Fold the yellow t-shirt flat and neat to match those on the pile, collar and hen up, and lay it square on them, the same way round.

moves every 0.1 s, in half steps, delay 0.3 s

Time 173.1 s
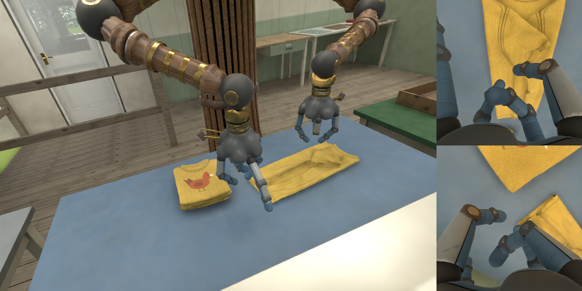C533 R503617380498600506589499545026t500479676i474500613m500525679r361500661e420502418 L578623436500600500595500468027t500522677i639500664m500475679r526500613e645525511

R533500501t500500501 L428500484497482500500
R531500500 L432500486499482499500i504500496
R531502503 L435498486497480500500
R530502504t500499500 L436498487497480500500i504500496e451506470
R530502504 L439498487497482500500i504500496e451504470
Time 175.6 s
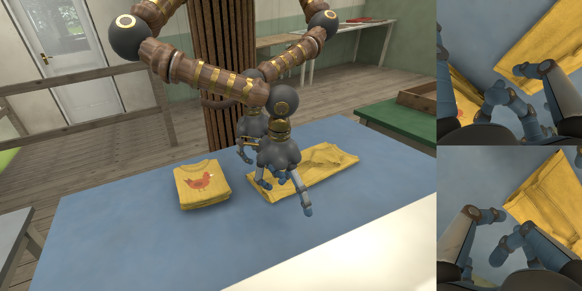C533 R530628383498600505590499544026t500479677i474500613m500525679r361500661e440515408 L519628418503600495590500543027t500522677i641500662m500475679r526500613e593532490

R504530507 L490532496i504500496
R503516506 L493518499
R501504504 L499504501i504500496
Li504500496
Li504500496
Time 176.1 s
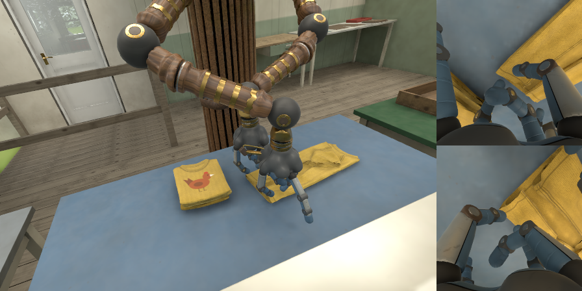C533 R532637384498600506590499545026t500479677i474500613m500525679r361500661e444520409 L516637416503600495589499545027t500522677i640500663m500475679r526500613e584534490

Li504500496
Li504500497
R499500501 L500500503
R497504503 L500504503499498501500
R499508504 L499508504i504500496
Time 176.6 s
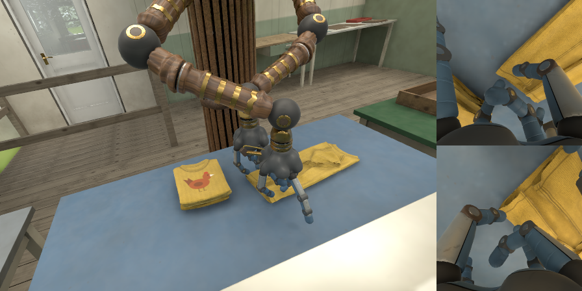C533 R532637384498600505590499545026t500479677i474500613m500525679r361500661e444520409 L516637416503600495590500545027t500522677i638500664m500475679r526500613e584534490

R499510504500500497500 L500510506499500501500i504500496
R499512504 L500512506
R497514503501500499500 L501514504499500501500i504500496
R497514503501500499500e506504500 L500514506
R497512503 L501512504499500504500i504500496
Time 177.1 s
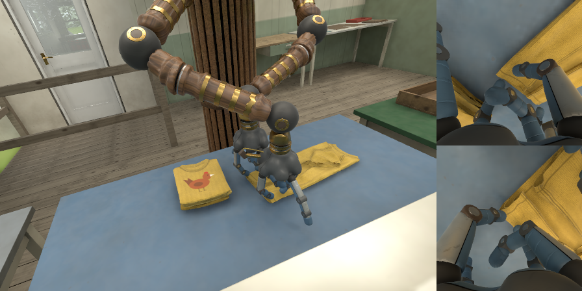C533 R531640384499600506590498545026t500479677i474500613m500525679r361500661e444522410 L515640416502600494589501545027t500522677i641500662m500475679r526500613e584535491

R499510504500500497500 L500510503i504500496
R500510506 L500510503i504500496
R499506504 L499506504i504500496
Li504500497
hold
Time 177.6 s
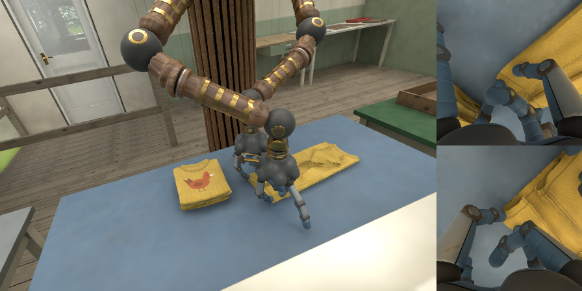C533 R531643384501600507589496544026t500479677i474500613m500525679r361500661e444523411 L515643416500600494589503545026t500522677i639500664m500476679r526500613e584536492

hold
Lt500492500i504500496m500505500
Li504500496
Lt500494500m500505500
Lt500499500i504500496m500504500
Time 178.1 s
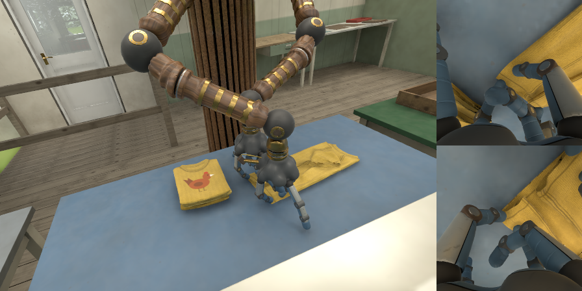C533 R531644385501600507589496544026t500479677i474500613m500524679r361500661e444523411 L515644416500600493589503545023t500520677i642500662m500477678r526500613e583537492

Lm501502501
hold
Lt500499499i504500496
Li504500496
Lt500499500
Li504500496m500498501
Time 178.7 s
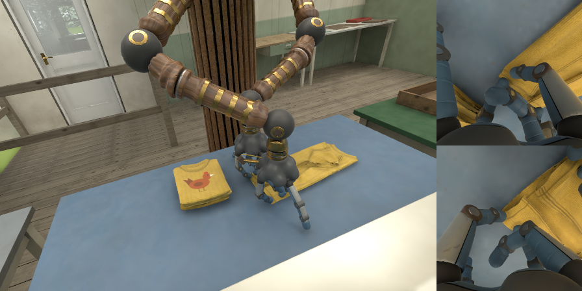C533 R531644385501600507589496544026t500479676i474500613m500524679r361500661e444523411 L515643416500600493589503545010t500514676i639500664m500484678r526500613e583537492

Li504500497
hold
Rt500507500m500495500
Li504500497
Rm500495500 Li504500496
Rt500501500m500496500
Li504500496
Li504500496
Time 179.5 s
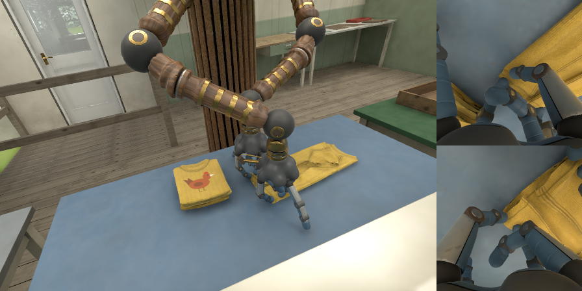C533 R531644385501600507589496544016t500485677i474500613m500520679r361500661e444523411 L515643416500600493589503545010t500514677i642500661m499484678r526500613e583537492

Rt500501500
Li501500499
hold
Li499500500
hold
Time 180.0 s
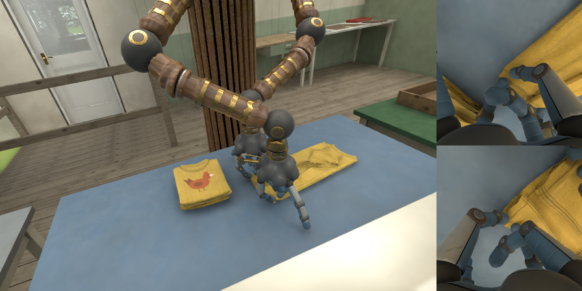C533 R531644385501600507589496544011t500486677i474500613m500517679r361500661e444523411 L515643416500600493589503545010t500514677i646500656m499484678r526500613e583537492

Li499500501
Li497500502
Lt500492499m501505500
hold
Lt500491498i497500502m501505499
Lm500506498
hold
Lm500507498
hold
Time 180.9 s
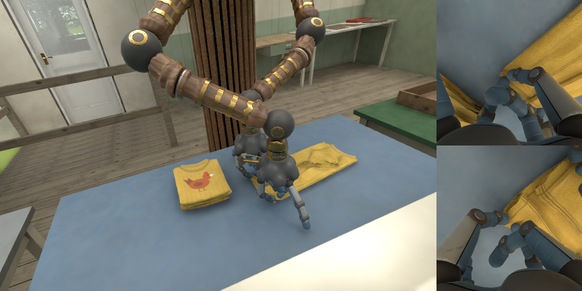C533 R531644385501600507589496544011t500486677i474500613m500517678r361500661e444523411 L515643416500600493589503545000t500507677i641500660m500487678r526500613e583537492

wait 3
Rt500509499m500495500
hold
Rt500509498m500495500
Rt500504499m500493498
Rt500503498m500492497
Rm500491496
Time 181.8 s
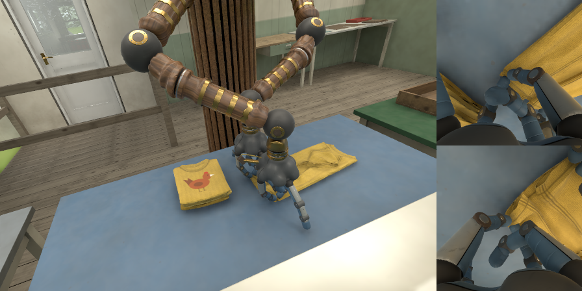C533 R531644385501600507589496544001t500493676i474500613m500514679r361500661e444523411 L515643416499600493589504545000t500508677i641500660m500488679r526500613e583537492

hold
Rt500504497
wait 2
R503490503 L506492506
R506478506 L507482507500500500500e514492494
R510472507 L507474507
R510470510499500501500 L510470507
R508470508 L510472507499500501500
